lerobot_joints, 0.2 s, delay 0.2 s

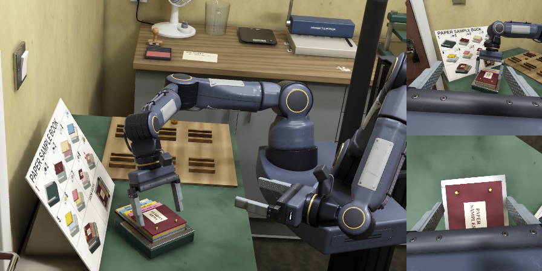R joints 7 84 74 65 -68 81 -57, 535 92 77, -16 39 -91, 93 37 0, 110. L joints 52 11 -1 116 72 84 33, 405 327 270, 69 -72 -7, -72 -68 -9, 110. Torso joints 536. Base. Camera 920 1366 966, -32 -84 -44, -95 31 9
{"right_j1.pos": 7.3, "right_j2.pos": 84.0, "right_j3.pos": 73.9, "right_j4.pos": 64.8, "right_j5.pos": -68.3, "right_j6.pos": 80.9, "right_j7.pos": -56.6, "right_grip.pos": 100, "left_j1.pos": 52.5, "left_j2.pos": 10.9, "left_j3.pos": -0.5, "left_j4.pos": 116.0, "left_j5.pos": 71.7, "left_j6.pos": 84.2, "left_j7.pos": 33.1, "left_grip.pos": 100, "t1.pos": 535.5, "forward.pos": 0.0, "left.pos": 0.0, "turn_left.pos": 0.0}

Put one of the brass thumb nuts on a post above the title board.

{"right_j1.pos": 14.3, "right_j2.pos": 77.1, "right_j3.pos": 74.9, "right_j4.pos": 73.1, "right_j5.pos": -67.2, "right_j6.pos": 83.2, "right_j7.pos": -48.1, "right_grip.pos": 92, "left_j1.pos": 52.5, "left_j2.pos": 10.9, "left_j3.pos": -0.5, "left_j4.pos": 116.0, "left_j5.pos": 71.7, "left_j6.pos": 84.2, "left_j7.pos": 33.1, "left_grip.pos": 100, "t1.pos": 535.6, "forward.pos": 0.0, "left.pos": 0.0, "turn_left.pos": 0.0}
